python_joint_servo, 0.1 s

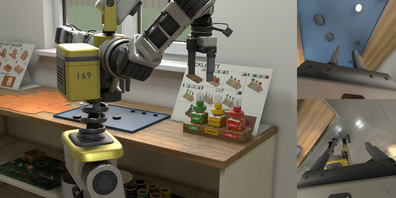R joints -18 130 48 131 -47 81 -119, 279 -197 1180, 0 0 -100, 0 -100 0, 110. L joints 75 103 -86 100 -88 79 -56, 285 553 981, 0 0 -100, 80 60 0, 35. Torso joints 476. Base. Camera -405 -1454 1427, 37 90 -23, 93 -37 1
right.servo_j([-0.313, 2.272, 0.832, 2.286, -0.812, 1.413, -2.082])
right.gripper.move(0.110)
left.servo_j([1.316, 1.801, -1.505, 1.743, -1.542, 1.379, -0.981])
left.gripper.move(0.035)
torso.move(0.476)
base.move(0.000, 0.000, 0.000)

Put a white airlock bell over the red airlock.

right.servo_j([-0.314, 2.273, 0.831, 2.286, -0.813, 1.413, -2.082])
left.servo_j([1.277, 1.859, -1.552, 1.596, -1.489, 1.305, -1.151])
